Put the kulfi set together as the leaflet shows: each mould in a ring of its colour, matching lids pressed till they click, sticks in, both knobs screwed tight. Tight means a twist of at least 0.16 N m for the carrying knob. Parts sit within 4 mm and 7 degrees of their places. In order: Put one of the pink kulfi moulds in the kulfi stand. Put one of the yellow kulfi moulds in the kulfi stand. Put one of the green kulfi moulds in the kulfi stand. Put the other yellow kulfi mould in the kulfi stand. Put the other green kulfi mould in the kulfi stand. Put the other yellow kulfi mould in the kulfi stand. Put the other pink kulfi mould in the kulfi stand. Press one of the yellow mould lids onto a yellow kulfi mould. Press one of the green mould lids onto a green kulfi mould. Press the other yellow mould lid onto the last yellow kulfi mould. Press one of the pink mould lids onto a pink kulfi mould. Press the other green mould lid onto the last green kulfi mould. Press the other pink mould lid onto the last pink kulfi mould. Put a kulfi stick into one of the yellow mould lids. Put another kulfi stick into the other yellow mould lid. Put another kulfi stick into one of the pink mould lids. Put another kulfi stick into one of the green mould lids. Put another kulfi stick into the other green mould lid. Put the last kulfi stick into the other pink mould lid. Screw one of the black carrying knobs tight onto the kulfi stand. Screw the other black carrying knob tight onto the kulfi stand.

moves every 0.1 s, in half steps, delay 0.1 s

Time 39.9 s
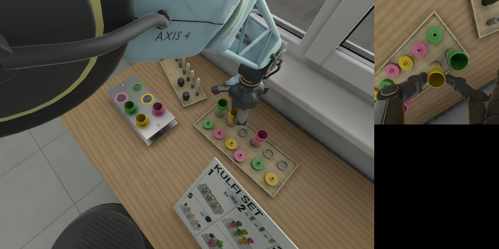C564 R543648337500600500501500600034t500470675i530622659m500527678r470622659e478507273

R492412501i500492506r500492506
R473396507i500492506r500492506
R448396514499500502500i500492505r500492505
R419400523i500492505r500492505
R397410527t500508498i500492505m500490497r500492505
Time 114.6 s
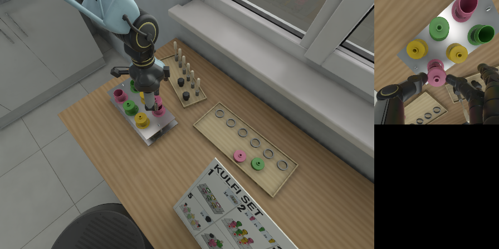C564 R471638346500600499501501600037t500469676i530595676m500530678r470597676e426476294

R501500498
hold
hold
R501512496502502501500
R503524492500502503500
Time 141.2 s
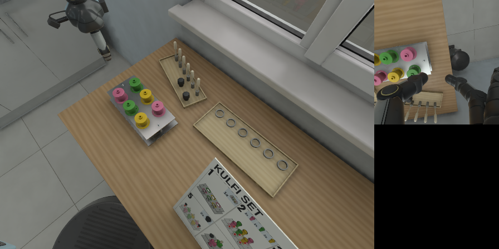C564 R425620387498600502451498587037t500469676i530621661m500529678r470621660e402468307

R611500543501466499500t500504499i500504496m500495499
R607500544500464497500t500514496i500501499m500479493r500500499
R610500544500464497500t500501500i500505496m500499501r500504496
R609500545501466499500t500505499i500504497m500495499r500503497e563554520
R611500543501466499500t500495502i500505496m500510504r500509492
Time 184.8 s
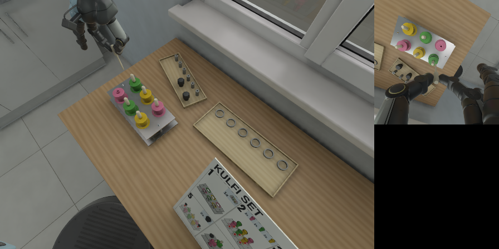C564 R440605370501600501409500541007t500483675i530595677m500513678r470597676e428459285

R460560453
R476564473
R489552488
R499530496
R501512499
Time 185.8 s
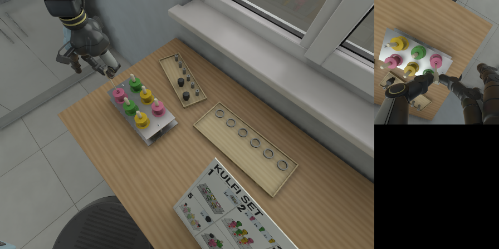C564 R432620361499600502409499541007t500483675i530595677m500513678r470596676e427459287

R499528499
R497540500
R500550500
R500558500
R501562499
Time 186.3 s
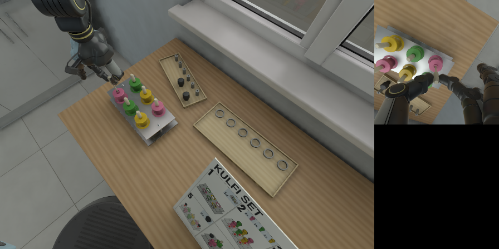C564 R432629361499600503409498541007t500483675i530595677m500513678r470596676e428464292

R500548500
R500532500
R500516500
hold
R500498500
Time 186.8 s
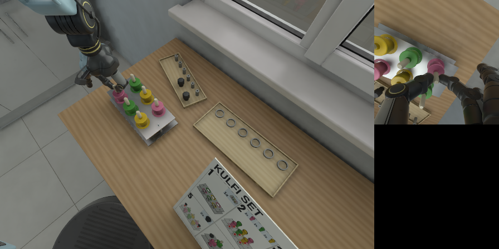C564 R432639361499600503409498541007t500483675i530595677m500513678r470596676e430470299

hold
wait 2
R500502500t500505498m500493497
Rt500500499m500499500
Rt500499500m500501500
Rt500499500
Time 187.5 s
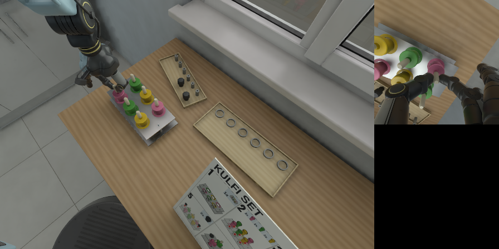C564 R432639361499600503409498541008t500482675i530595677m500514678r470596676e430470299

Rt500499500m500501499
R500498500t500499500
R500486500t500495500i500502499m500505500r500502499
R500468500t500491500i500516491m500510500r500515492
R504446501t500488500i500519489m500512500r500520488
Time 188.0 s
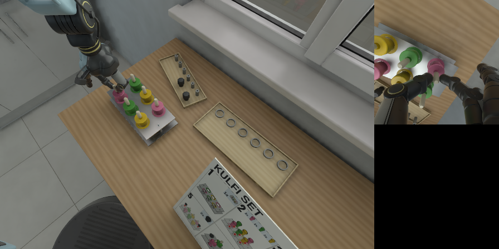C564 R432638361499600503409498541013t500480676i530595677m500516677r470596676e430470298

R514436503500504500500t500487500i500519488m500513500r500520487
R535448513500508500500t500491500i500515489r500513490
R556470524499512501500t500495500i500512491r500510492
R584488536499516501500r500507494
R601498541497520500500i500505496
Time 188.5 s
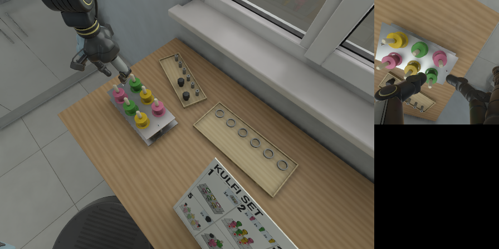C564 R439625364500600504411498546042t500466676i530620661m500532678r470620661e431464291

R610502544497522500500
R611504546497522500500
R612520544499522499500
R611540546499522499500
R607568544499522499500
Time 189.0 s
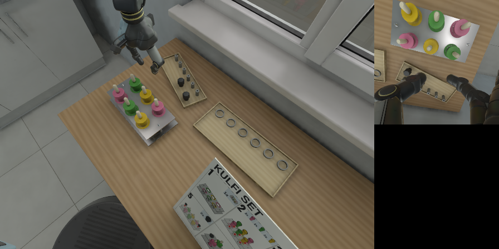C564 R467627375499600501422499562043t500465676i530625657m500532678r470624657e443476296

R601586541500520500500
R581594533501516499500
R560590525501512496500
R532568516501506496500
R513542507
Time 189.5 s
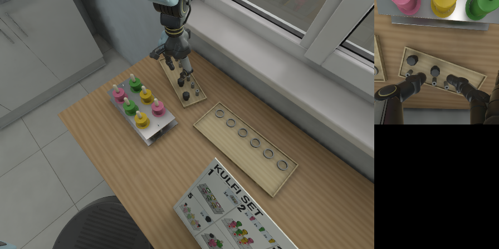C564 R491648385499600499433500574043t500465676i530625657m500532678r470624657e456501307

R501518501
hold
hold
hold
R499516499t500501500m500499500
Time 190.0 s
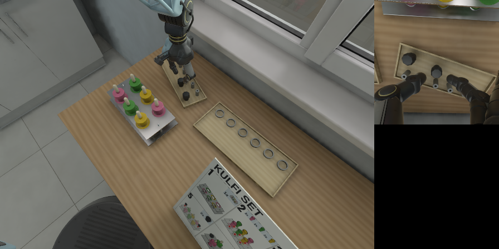C564 R492653386500600500434500575043t500465676i530625657m500532678r470624657e457505309

R497532500501500501500t500505500m500496500
R497538500
R500532500m500496500
R500520500t500504500m500496500
R500506500t500504500m500496500
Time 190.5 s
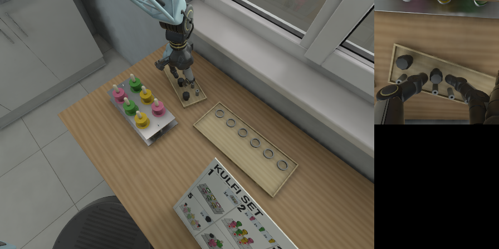C564 R492660386500600500434500575036t500469676i530625657m500528678r470624657e458510310

Rt500504500m500496500
Rt500504500m500496500
Rt500504500m500496500
R500498500t500501499m500498499
R500484500t500504498i500497502m500492497r500496503
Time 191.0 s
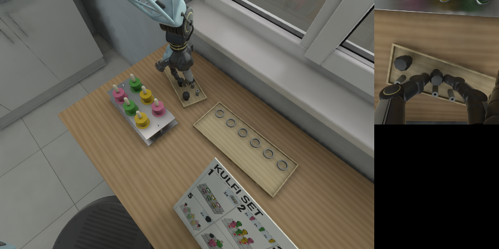C564 R492661386500600500433500575028t500474676i530625657m500524678r470624657e458510310

R497466497500502500500t500508497i500493506m500487495r500493506
R493434484500514500500t500509497i500493506m500486495r500492506
R488410467500528500500i500492506m500487496r500492506
R481400446500544500500i500492506r500492506e473400454
R476402429499556501500i500492506r500492505e479398437
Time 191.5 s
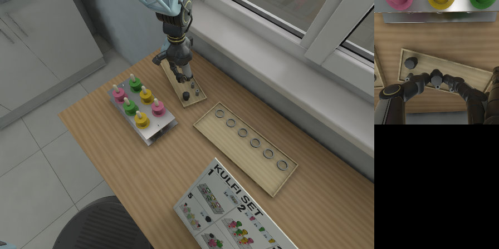C564 R491649382500600501441499581025t500474675i530617663m500523677r470616664e455499306

R473406415499566501500i500492505r500492505e472396433
R471410409499572501500i500492505r500492505e454398438
R466432407497574503500i500492505r500492505
R466462407497574503500i500492505r500492504
R469486407497574503500r500491504
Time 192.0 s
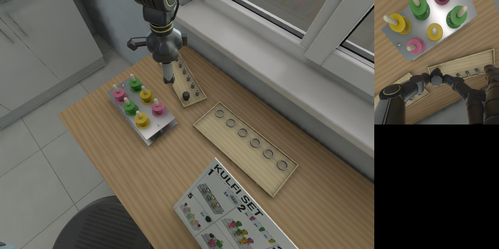C564 R484625361501600502497498600025t500474675i530605671m500523677r470605671e445472290

R469496407499574501500i500496502r500493504
R468508409499574501500
R469522413499570501500
R476546429497558503500i500499500
R484564449497542500500
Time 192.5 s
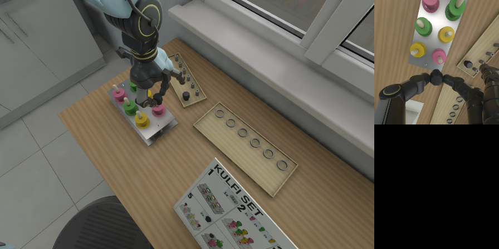C564 R475626337500600501560499580025t500474675i530599675m500523677r470596676e434461285

R489564472497522500500i500498501r500499500
R495546491i500497501
R500522497
R501508499500500500500
hold
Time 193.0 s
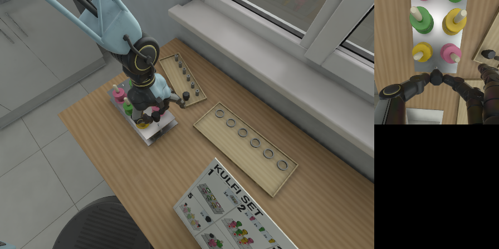C564 R473639330500600500575500566025t500474675i530595676m500523677r470594677e437467290

hold
R499516499
R500530497501498499500
R500534497
R500528497
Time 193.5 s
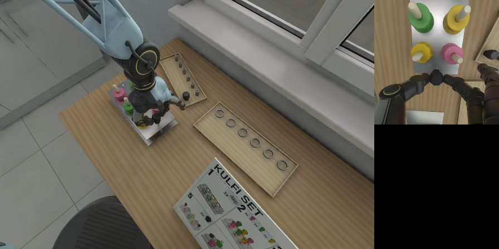C564 R473642330500600500575500566025t500474675i530595676m500523677r470594676e438469292

R499522499
R500518500
R500510500
hold
hold
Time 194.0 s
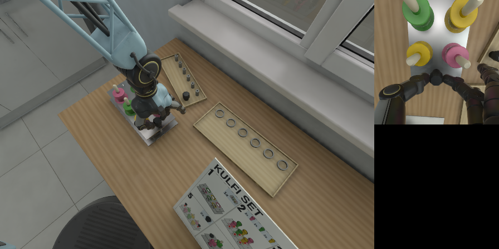C564 R473648329500600500575500567025t500474675i530595676m500522677r470594676e441472294

hold
Rt500505499m500494499
Rt500501500m500499500
R506500503t500499500m500501500
R515502507
R515502516t500500499m500501500
R504502530500500500500t500502499
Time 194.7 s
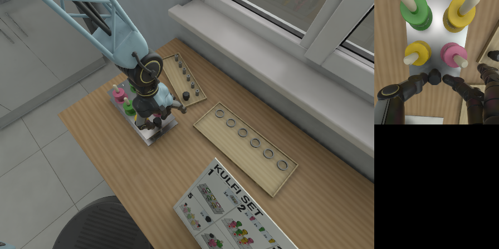C564 R474648330500600500575500567031t500468676i530595676m500523677r470594676e441473294

R481502521t500506499m500501500
R462502495t500509498
R469500468t500509498
R501498463t500503499i500511494m500502500r500511494
R518500464t500500501i500514492r500515492
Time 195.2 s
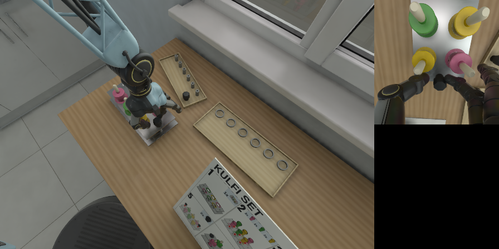C564 R469647329501600501574499567033t500473675i530595676m500530679r470594676e438472295

R518502455t500498501i500513493m500494499
R524500476m500492498
R548500521m500490498
R544502546i500501499r500502499
R505502534i500508495m500499500r500508494
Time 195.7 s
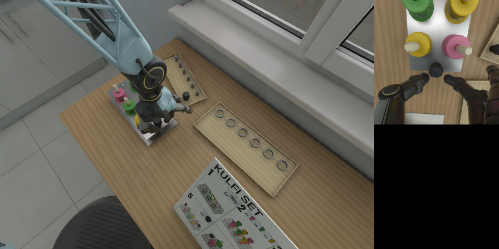C564 R476647326500600501574499567030t500472675i530609668m500526677r470609669e444472292

R474498525i500509494m500502501r500509494
R467500538
R466500528t500507499
R459500495t500509498
R470500465t500509498
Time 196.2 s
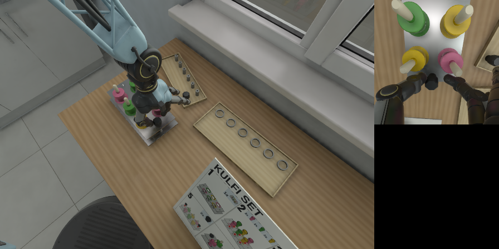C564 R472648333500600500574500567034t500468676i530618662m500526678r470618662e440473296

R498498463t500502499i500502498m500501500r500502498
R519500465t500499500i500503497r500503497
R519502457m500494499
R525500476m500492498
R548500521m500491498
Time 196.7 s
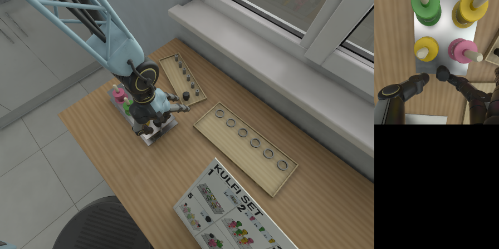C564 R472648324500600501574499567037t500472675i530621660m500532679r470621660e441471292

R544500546
R505502534i500502499m500499500r500502499
R473498526m500502500r500502498
R465500536i500501499
R467500526t500507499
